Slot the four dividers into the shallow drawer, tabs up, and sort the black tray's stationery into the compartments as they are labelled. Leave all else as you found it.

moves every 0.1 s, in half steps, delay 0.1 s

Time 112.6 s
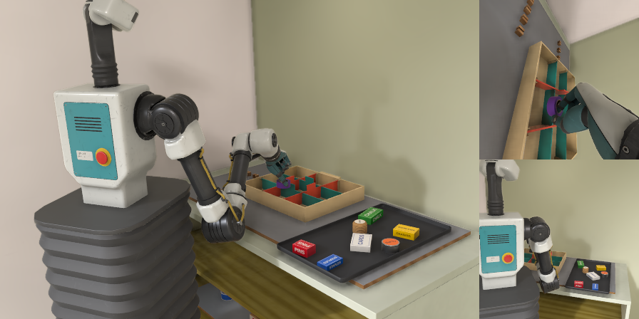C517 R529648668548588507487499599000t516538624i516555625m507544566r490542558l479541553e479644582

R497558500
R497540500
R497520500
hold
hold
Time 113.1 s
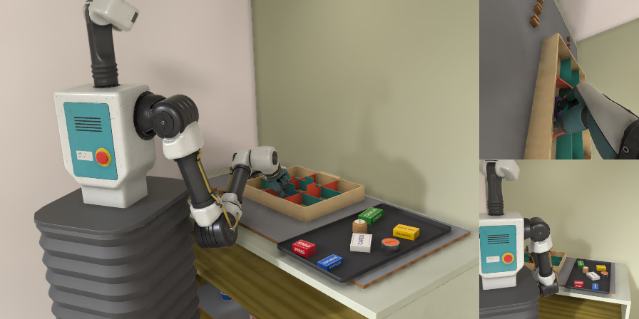C517 R529661668548588507487499599000t516538624i516555625m507544566r490542558l479541553e474646577

hold
R499496501t501503499i501497499r500500501
R499494501t500501500i500499500
Rt500499500i500501500r500500499
R497492500t500497500i499503500r500500499
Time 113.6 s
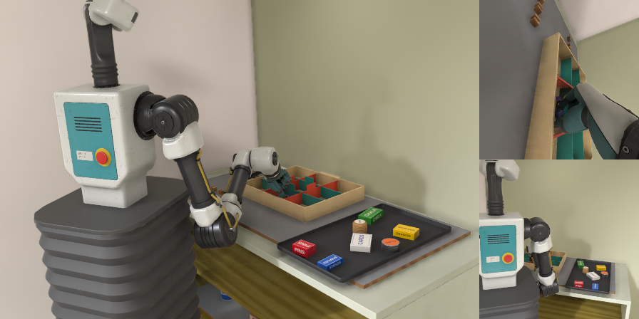C517 R529660668548588507487499599000t515537624i516556626m507544566r490542559l479541553e474646578

R497476500t500495500i499505500
R497456500t500494500i499507500m500499503r500499503l500499502
R499434501m500500505r500499504l500500503
R499422501i500503500l500498505
R499428501m499500505r500500503
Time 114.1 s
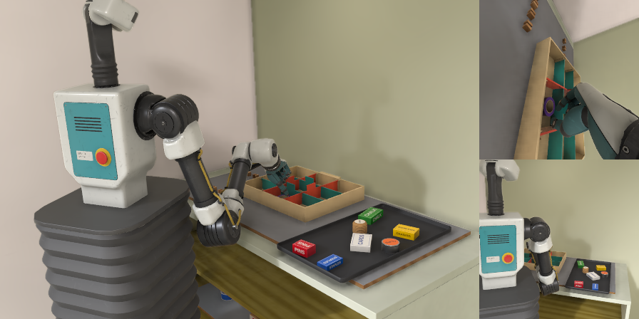C517 R529652668548588507487499599007t515531624i515563625m507543570r490541561l478541555e477645579

R497446500m499500502
R497470500m500500502r500500502l501500502
Rm500500501r500500502
hold
Rm500500501r500500502
hold
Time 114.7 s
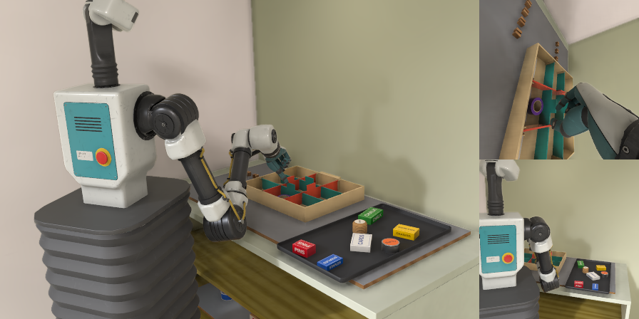C517 R529643668548588507487499599008t515530624i516564626m506543574r490541566l479539560e481643583

B498502496
B494507484
B487514467
B481521450
B475527438
B473530431
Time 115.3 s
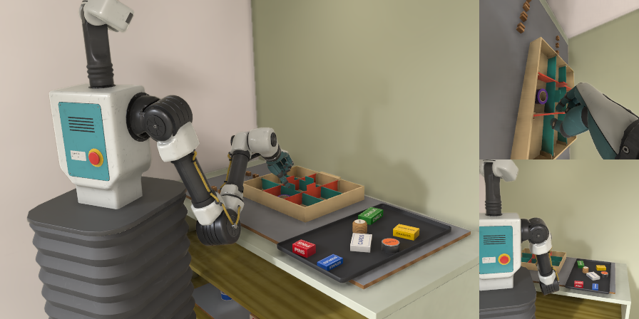C517 R529643653548588502498499600008t515530624i516564626m506543574r490541566l479539560e469644572

B473531429
B475529433
B478525443
R504500504 B484518458
B491510476
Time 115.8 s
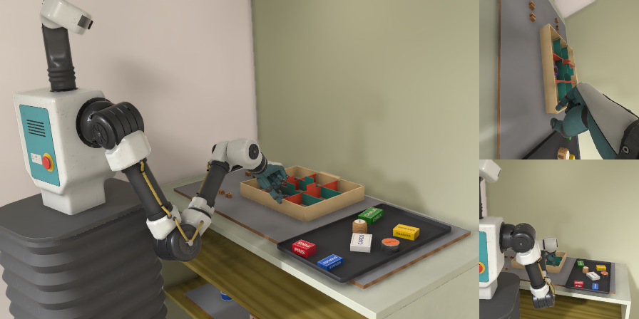C517 R520642619548588491520499598008t515530624i516564626m506543574r490541566l479539560e447643554

hold
hold
hold
hold
hold
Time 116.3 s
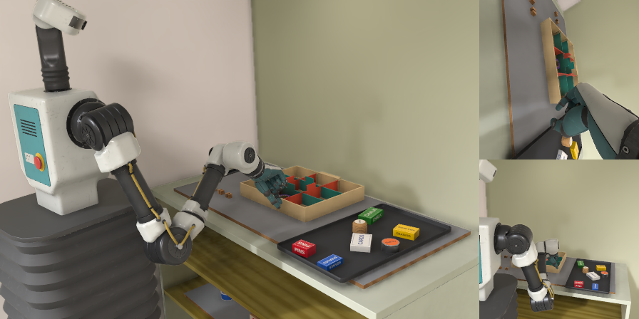C517 R520643616547588490523499597008t515530624i516564626m506543574r490541566l479539560e445643553

hold
hold
hold
hold
hold
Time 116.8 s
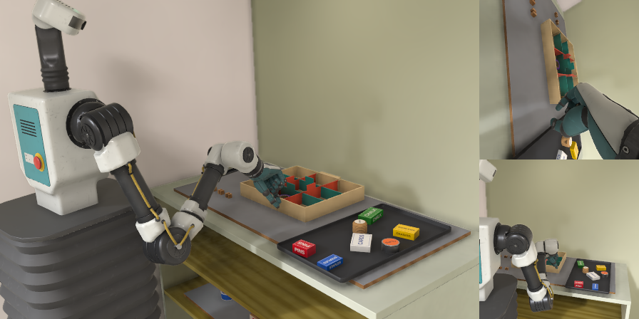C517 R519643616547588490523499597008t515530624i516564626m506543574r490541566l479539560e445643554

hold
R503498486500508500500t500489500i500510500
R511498469500516500500t500483500i500516500
R519498446500524500500
R525500435500530500500
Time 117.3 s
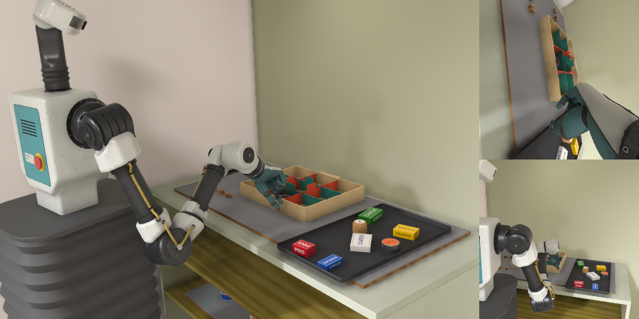C517 R521643612546588487529499596026t515519624i516575626m506543574r490541566l479539560e447642548

R528500426499534499500
R529502425499536499500
R529500422499536499500
R531500421500538500500
R529500425500536500500
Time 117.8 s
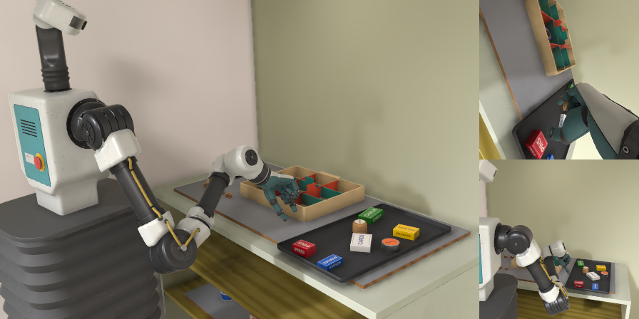C517 R528644593541588474555499584033t515513624i516580626m506543574r490541566l479539560e453635528

R528502432499532501500
R521500448497526500500
R515498462499520499500
R507498482
hold
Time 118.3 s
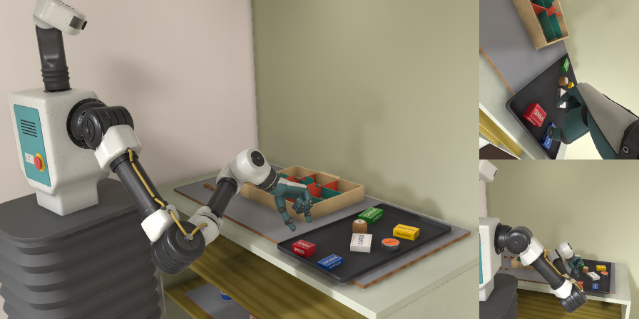C517 R533645579534587465572500569033t515513624i516580626m506543574r490541566l479539560e458625515

R499498501
hold
hold
hold
R497516503
R499536504
